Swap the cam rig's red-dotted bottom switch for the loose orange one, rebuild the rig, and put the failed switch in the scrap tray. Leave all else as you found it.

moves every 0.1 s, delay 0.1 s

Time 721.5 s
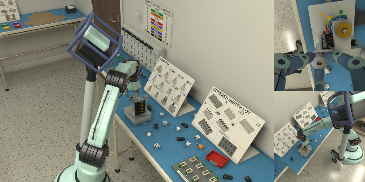C533 R492773644499600501597501477021t500481646i516509646m484509646e472689562

R500499500499556500500
R500499500500555499500
R500500500500551499500
R500499500500532500500
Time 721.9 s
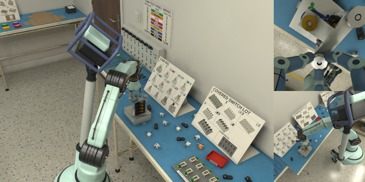C533 R492773644500600500549501413021t500481646i516509646m484509646e472689562

R500499500500511500500
R500499500500502500500
hold
hold
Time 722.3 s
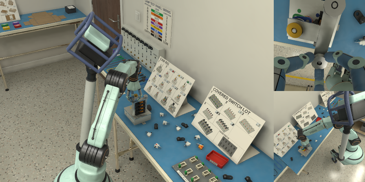C533 R492773644500600501521501402021t500482646i516509646m484509646e472689562

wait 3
R500498500
hold
hold
Rt500508496i490495495m509494495
Rt500499500i499500500m501500500
Rt500498500i502501500m498501500
R500499500t500496500i503502500m497502500
Ri503502500m497501500
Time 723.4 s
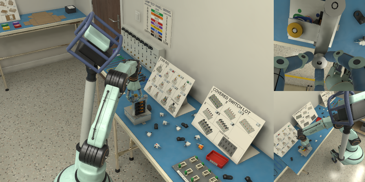C533 R492773644500600501521501402026t500479646i518510646m482511647e472689562

Rt500497500i502501500m498501500
Rt500498500i502501500m498501500
Rt500498500
R500500500500488500500i501501500
R500500500500465500500m499501500
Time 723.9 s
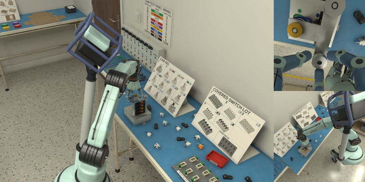C533 R492773644500600501521501402032t500476646i521512646m479512646e472689562

R500500500500450500500
R500500500500445500500
R500500500501446500500i501500500
R500500500501446500500
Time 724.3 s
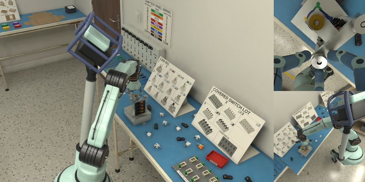C533 R492773644500600500577500436034t500475646i521512646m478513646e472689562

R500500500500446500500
R500500500500446500500
R500500500500445501500
R500500500500446501500
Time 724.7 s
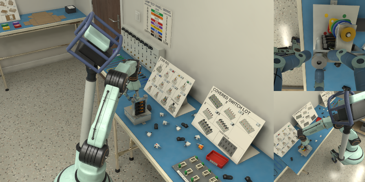C533 R492773644500600500599500513035t500475646i522512646m478513646e472689562

R500501500501444500500
R500500500501444500500
R500500500500446500500
R500500500500446500500
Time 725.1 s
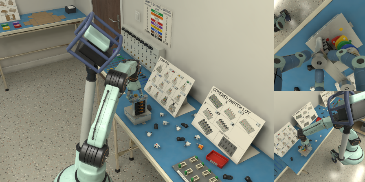C533 R492773644500600501557500582035t500475646i522512646m478513646e472689562

R500500500500445500500
R500500500501445500500
R500500500501446500500
R500500500500446500500
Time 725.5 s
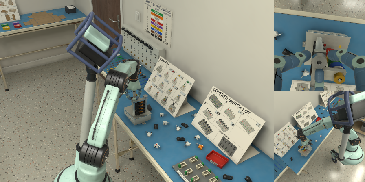C533 R492773644500600501478499598035t500475646i522512646m478513646e472689562

R500500500500445500500
R500500500500444500500
R500500500500445500500
R500500500501445500500
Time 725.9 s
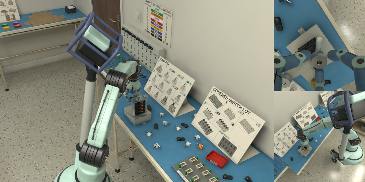C533 R492773644500600500413500550035t500475646i522512646m478513646e472689562

R500500500501445500500
R500500500500446500500
R500500500500445500500
R500500500501446500500
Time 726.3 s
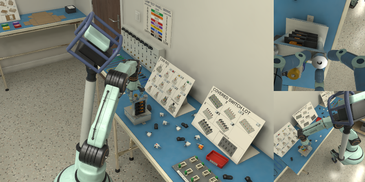C533 R492773644500600500405500469035t500475646i522512646m478513646e472689562

R500500500501457500500
R500500500500479500500
R500500500
hold
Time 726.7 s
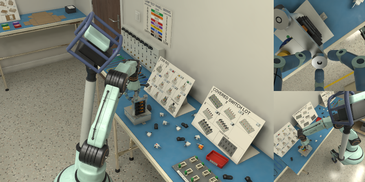C533 R492773644500600500438500422035t500475646i522512646m478513646e472689562

R500500500500500500500
hold
R500500500
hold
hold
R500501500
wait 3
Rt500504500i492496500m504498500
hold
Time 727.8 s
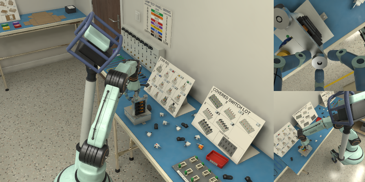C533 R492773644500600500438500421035t500475646i522512646m478513646e472689562

Rt500504500i496498500m504498500
Rt500504500i501500500m504497500
Rt500504500m504497500
Rt500502499i495497498m503498498
Rt500507497i486492494m510494495
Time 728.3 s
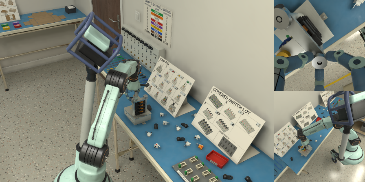C533 R492773644500600500438500421026t500480647i519511647m482510647e472689562

Rt500510495i482490491m514492492
R500500500500512500500i484491492
R500500500500534500500
R500500500500550500500t500510495i484492492m514492492
R500500500499554500500
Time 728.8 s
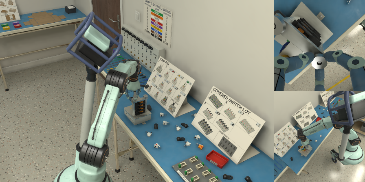C533 R492773643500600500421500438022t500481646i517509646m484510646e472689562

R500500500499556500500t500512494i482492490m515490491
R500500500500554500500t500513494i480491489m517489490
R500499500500554500500t500514493i479491488
R500499500499554500500m517488490
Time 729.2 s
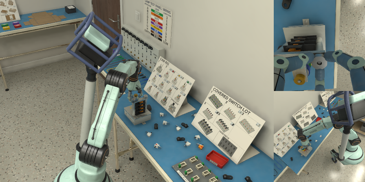C533 R492773643500600501401500517022t500481646i517508646m484510646e472689562

R500500500499554500500
R500499500499555500500
R500499500500556500500
R500500500500556500500
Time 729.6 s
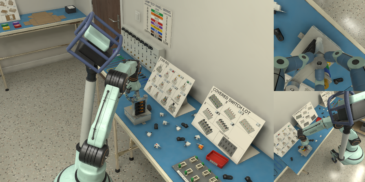C533 R492773643500600500445500583022t500481645i517509646m484510646e472689562

R500499500499556500500
R500499500499555500500
R500500500500555500500
R500499500500556500500
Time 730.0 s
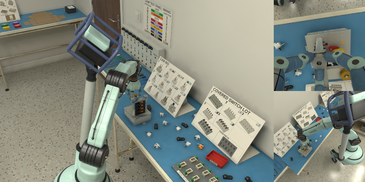C533 R492773644500600500525500597022t500481645i516508646m484510646e472689562

R500499500499556500500
R500500500499554500500
R500499500500555500500
R500499500500555500500
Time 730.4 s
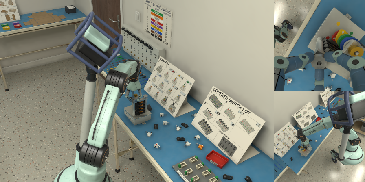C533 R492773644499600500588500547022t500481645i516508646m484510646e472689562

R500499500499555500500
R500499500499554500500
R500500500499555500500
R500499500500554500500
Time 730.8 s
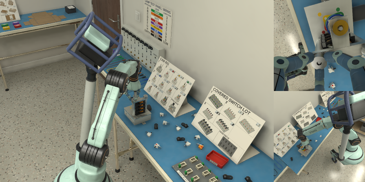C533 R492773644499600500594501466022t500481645i516509646m484510646e472689562

R500499500500555499500i479492489
R500500500499556499500
R500499500499544500500
R500499500500520500500
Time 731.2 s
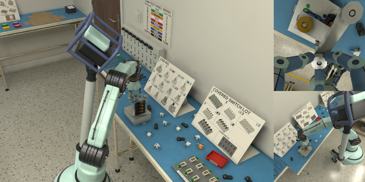C533 R493774644500600500538500407022t500481645i516509646m483510646e472689562

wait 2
Rt500510495i484493492m514491492
Rt500504499i495497498m505497498
Rt500499500i501500500m499500500
Rt500497500i503502500m497501500
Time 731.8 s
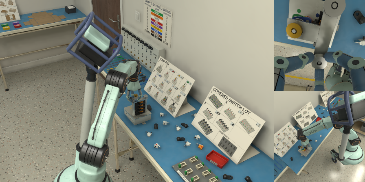C533 R493773644500600500521500402023t500481646i517509646m483510646e472689562

Rt500497500m497501500
hold
Ri502501500m498501500
Rt500498500i502501500
R500501500500496500500i502501500m499501500
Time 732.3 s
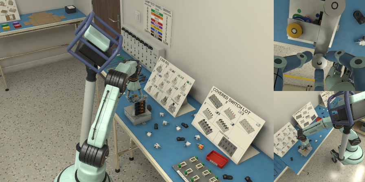C533 R493773644500600500521500402030t500477646i520511646m479512646e472689562

R500501500500477500500t500498500i502501500m499501500
R500500500500457500500
R500500500501448501500
R500500500501445501500
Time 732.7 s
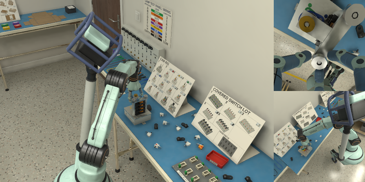C533 R492773644500600500560500420034t500475646i522512646m478512646e472689562

R500500500500444500500
R500500500500445500500
R500500500501446500500
R500500500501445500500
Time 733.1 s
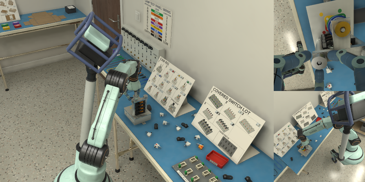C533 R492773644500600500600500492034t500475646i522513646m478513646e472689562

R500500500500446500500
R500500500500445500500
R500500500501445501500
R500500500501445501500
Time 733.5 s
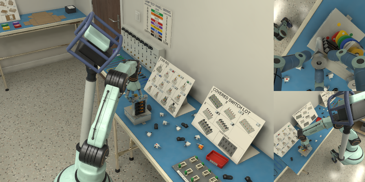C533 R492773644500600500573500568034t500475646i522513646m478513646e472689562

R500500500500445500500
R500500500500445500500
R500500500501445500500
R500500500501444500500
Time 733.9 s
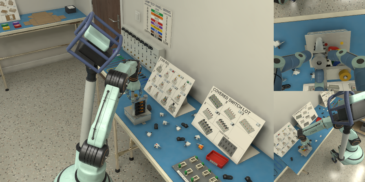C533 R492773644499600500499500600034t500475646i522513646m478513646e472689562

R500500500500446500500
R500500500500446500500
R500500500501445500500
R500500500501445500500
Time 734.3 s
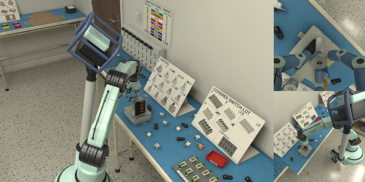C533 R492773644499600500425499567034t500475646i522513646m478513646e472689562

R500500500500445500500
R500500500500445500500
R500500500501445500500
R500500500501445500500
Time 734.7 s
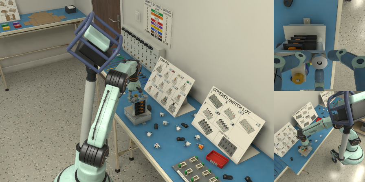C533 R492773644499600500400499490034t500475646i522513646m478513646e472689562

R500500500501445500500
R500500500500448500500
R500500500500469500500
R500500500500489500500
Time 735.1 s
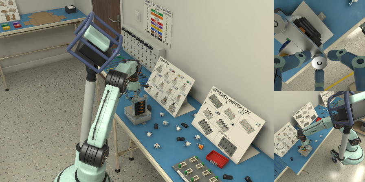C533 R493773644500600500435500424034t500475646i522513646m478513646e472689562

hold
hold
Rt500504500i496498500m504498500
Rt500509500i492495500
Rt500504500i496498500
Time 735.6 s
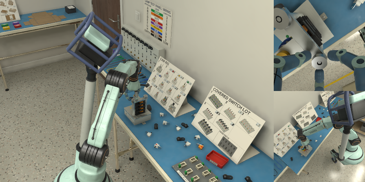C533 R493773644500600500439500421033t500476646i521512646m479512646e472689562

Rt500504500i496498500m504498500
Rt500501500i499499500m501500500
Rt500507498i491495496m508495497
Rt500512494i484491491m514491492
hold
R500500500500504500500t500511495i486492493m513492493
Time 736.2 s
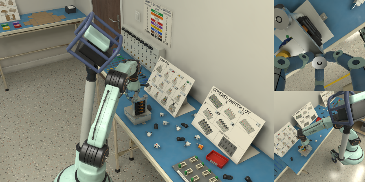C533 R493773644500600500438500421023t500481646i517510646m483510646e472689562

R500500500500523500500i486492493
R500500500500543500500
R500500500500553500500t500511495i485491492m513492493
R500500500499555500500t500513494i483490491m515491492
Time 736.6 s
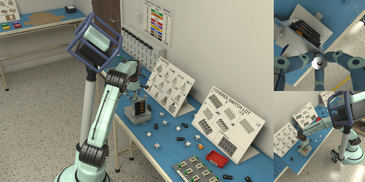C533 R493774643500600500416500446022t500481646i517509646m483510646e472689562

R500500500499555500500t500515493i481489489m517490490
R500500500500555500500i480489489m518489490
R500500500500556500500
R500500500499555500500
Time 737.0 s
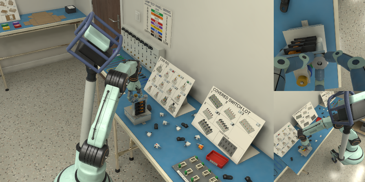C533 R493774643500600501403499526022t500481646i517509646m483510646e472689562

R500499501499555500500
R500499501499555500500
R500500500500555500500
R500500500500554500500
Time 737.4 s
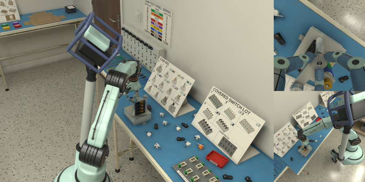C533 R492774643499600500455500589022t500481646i516509646m483510646e472689562

R500500500499556500500
R500500500499554500500
R500500500500554500500
R500499500500555500500
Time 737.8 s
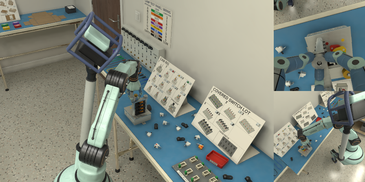C533 R492774643499600500534500594022t500481646i516509646m483510646e472689562

R500499500499555500500
R500500500499555500500
R500500500500555500500
R500500500500554500500
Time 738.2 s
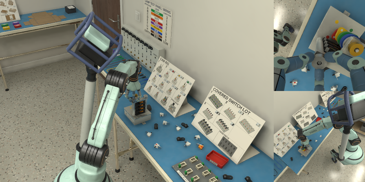C533 R492774644499600500593500537022t500481646i516509646m483510646e472689562

R500500500499555500500
R500499500499555500500
R500499500499554500500i481488489
R500500500499555500500
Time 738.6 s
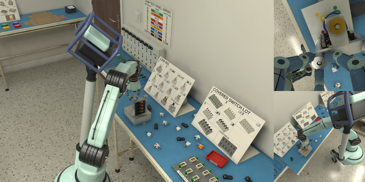C533 R492774644499600500590501457022t500481646i516509646m483510646e472689562

R500500500499556499500
R500500500500551499500
R500500500500532500500
R500499500500510500500
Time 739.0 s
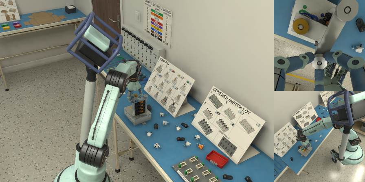C533 R492774644500600500531500405022t500481646i516509646m483510646e472689562

R500500500500502500500t500513494i484490491m514491492
Rt500511495i487491493m512492494
Rt500508496i490493495m509494495
Rt500503499i497498499m503498499
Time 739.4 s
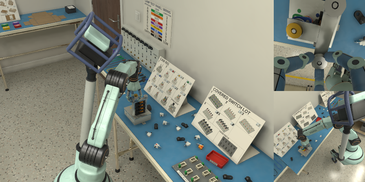C533 R493774644500600501522501402024t500480646i517509647m482510646e472689562

Rt500499500i501500500m499501500
Rt500497500i503502500m498502500
R500500500t500496500i503502500m497502500
hold
Ri503501500
Rt500499500i502501500
R500500500500496500500t500499500m499501500
